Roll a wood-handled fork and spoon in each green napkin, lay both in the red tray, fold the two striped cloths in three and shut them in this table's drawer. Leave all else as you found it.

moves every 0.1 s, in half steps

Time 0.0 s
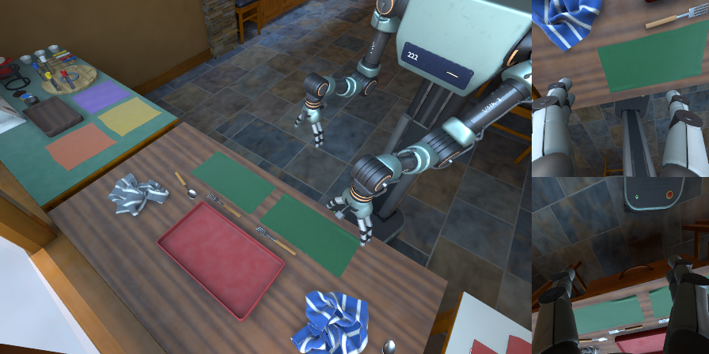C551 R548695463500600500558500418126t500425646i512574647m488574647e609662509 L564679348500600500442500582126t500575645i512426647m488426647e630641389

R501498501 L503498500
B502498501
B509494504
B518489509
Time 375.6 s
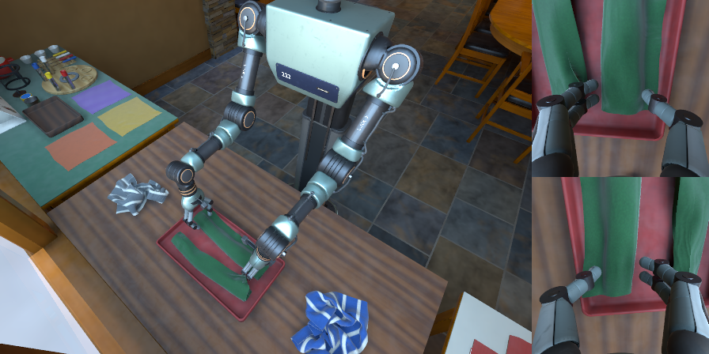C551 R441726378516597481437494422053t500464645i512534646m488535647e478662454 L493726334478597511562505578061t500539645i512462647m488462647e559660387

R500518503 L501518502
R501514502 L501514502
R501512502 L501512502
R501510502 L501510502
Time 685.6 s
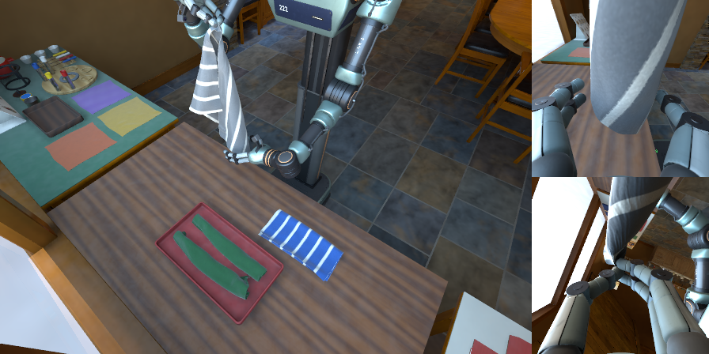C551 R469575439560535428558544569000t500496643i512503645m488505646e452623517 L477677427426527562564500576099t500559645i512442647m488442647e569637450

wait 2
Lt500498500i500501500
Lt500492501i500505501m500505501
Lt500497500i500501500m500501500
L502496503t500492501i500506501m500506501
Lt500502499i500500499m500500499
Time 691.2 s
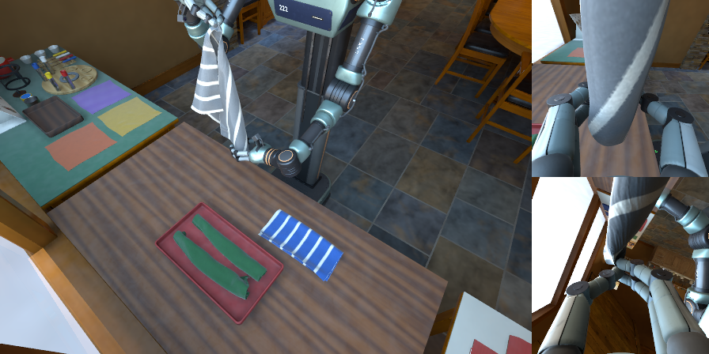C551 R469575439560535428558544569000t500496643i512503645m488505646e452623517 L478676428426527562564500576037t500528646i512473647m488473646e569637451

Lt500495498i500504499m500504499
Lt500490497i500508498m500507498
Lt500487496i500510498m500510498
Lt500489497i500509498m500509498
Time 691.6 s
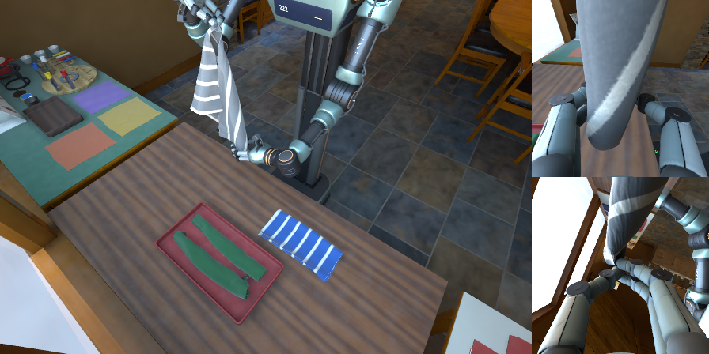C551 R469575439560535428558544569000t500496643i512503645m488505646e452623517 L478676428426527562564500576023t500519643i512479645m488479645e569637451

Lt500487495i500511497m500511497
L502496503t500489496i500510497m500510497
Li500508498m500508498
Lt500498501i500503500m500503500
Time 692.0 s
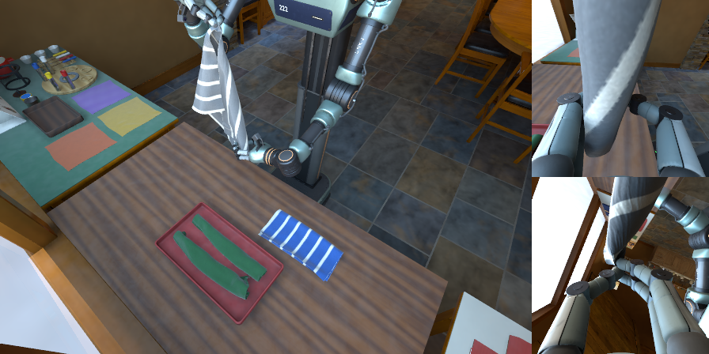C551 R469575439560535428558544569000t500496643i512503645m488505646e452623517 L478676428426527562564500576000t500506639i512490642m488490642e569637451

Lt500503503i500499502m500499502
Lt500501502i500500501m500500501
Lt500501502i500500501m500500501
Lt500495499i500504499m500504499
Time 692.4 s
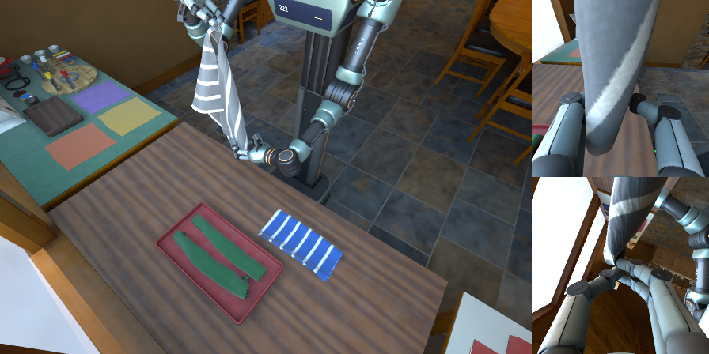C551 R469575439560535428558544569000t500496643i512503645m488505646e452623517 L478676428426527562564500576001t500508642i512490644m488490644e569637451

Lt500492497i500507498m500507498
Lt500489495i500510497m500510497
Lt500489495i500510497m500510497
Lt500488495
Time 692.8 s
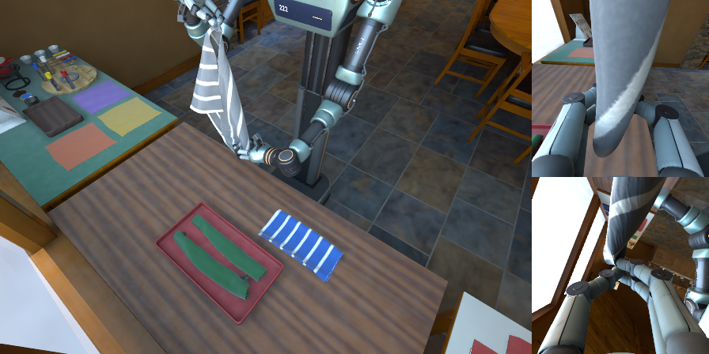C551 R469575439560535428558544569000t500496643i512503645m488505646e452623517 L478676428426527562564500576000t500506642i512493644m488493644e569637451

Lt500488494i500510496m500510496
Lt500487494m500511496
Lt500487493i500511495
hold
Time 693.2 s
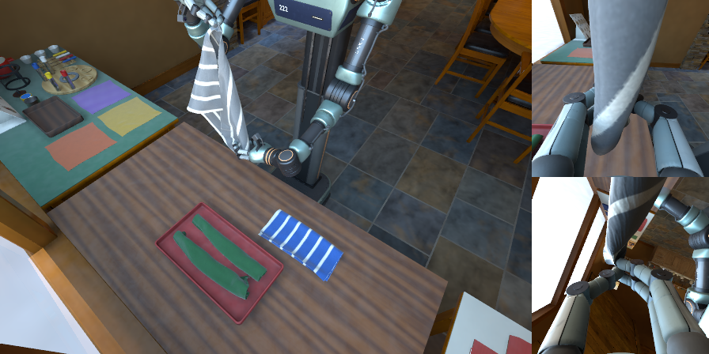C551 R469575439560535428558544569000t500496643i512503645m488505646e452623517 L478676428426527562564500576000t500505642i512493644m488493644e569637451

Li500512495m500512495
hold
Lt500486493
hold
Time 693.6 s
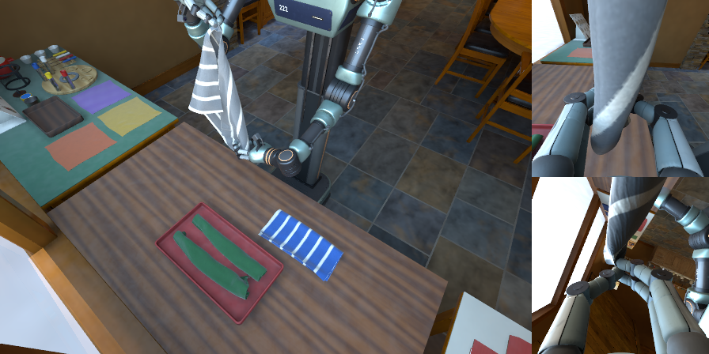C551 R469575439560535428558544569000t500496643i512503645m488505646e452623517 L478676428426527562564500576000t500506642i512493645m488493645e569637451

hold
hold
Lm500513494
Li500512494
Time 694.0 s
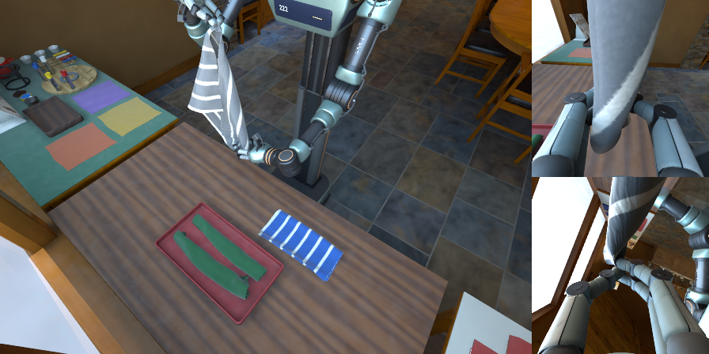C551 R469575439560535428558544569000t500496643i512503645m488505646e452623517 L478676428426527562564500576000t500505643i512493645m488493645e569637451

hold
hold
hold
hold
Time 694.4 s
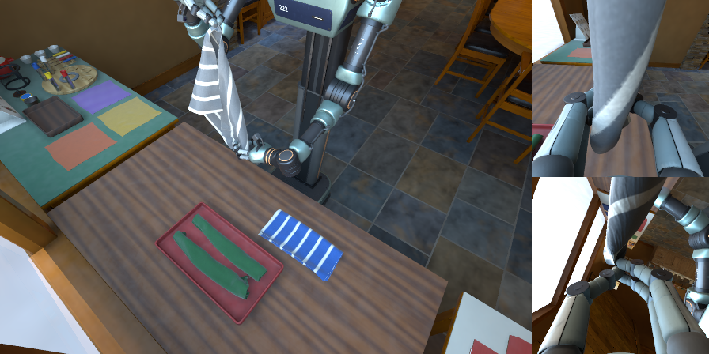C551 R469575439560535428558544569000t500496643i512503645m488505646e452623517 L478676428426527562564500576000t500505643i512493645m488493645e569637451

hold
hold
hold
hold
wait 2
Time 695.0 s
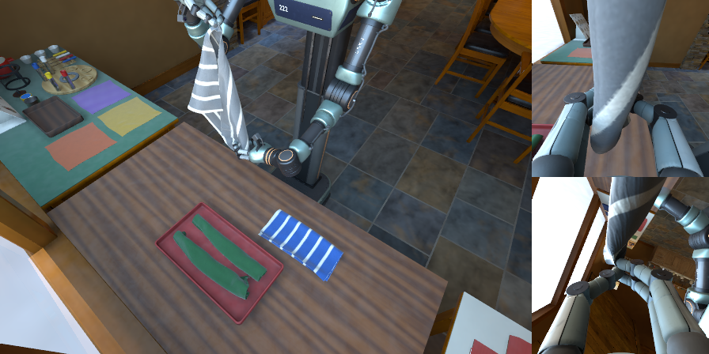C551 R469575439560535428558544569000t500496643i512503645m488505646e452623517 L478676428426527562564500576000t500505643i512493645m488493645e569637451

hold
hold
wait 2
R496504508504508489500 L512494493494500499500
R488508514510516477500 L522490485490498500500
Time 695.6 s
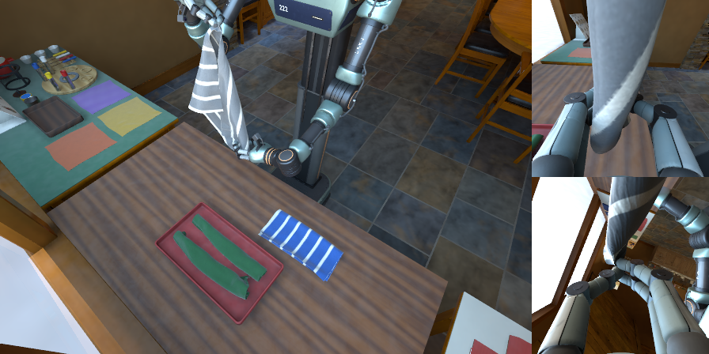C551 R469575440559534427560542568000t500496643i512503645m488505646e452624518 L478676428427528562564500576000t500505643i512493645m488493645e570637451

R484512518513520472500 L528488483487496500500
R485512517512520473500 L527488486487496500500
R487514516512520473500 L526488485487496500500
R486514514512518473500t500516491 L523488484489496499500
